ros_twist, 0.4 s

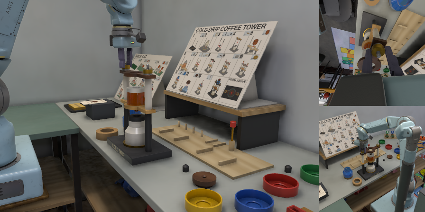R 476 50 1081, 0 1 -100, 88 47 0, 27. Camera 115 -840 1146, 48 85 -21, 87 -49 0

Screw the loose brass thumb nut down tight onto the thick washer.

twist: {linear: {x: 0.000, y: 0.027, z: 0.000}, angular: {x: 0.01, y: 0.00, z: -1.97}}
gripper: {position: 0.019}
